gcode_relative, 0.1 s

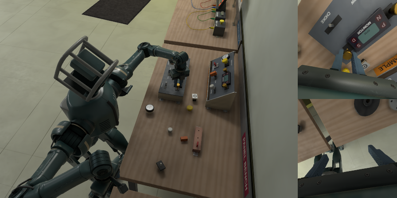R 328 -348 244, 1 0 -100, 0 -100 0, 110. L 346 442 102, 0 1 -100, 73 68 0, 23. Base. Camera 595 -599 1107, -27 62 -73, 92 40 0

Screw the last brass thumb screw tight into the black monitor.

T2 G91 G1 X0.1 Y-0.1 Z-3.2 A0.0 B0.0 C0.0 S1.4
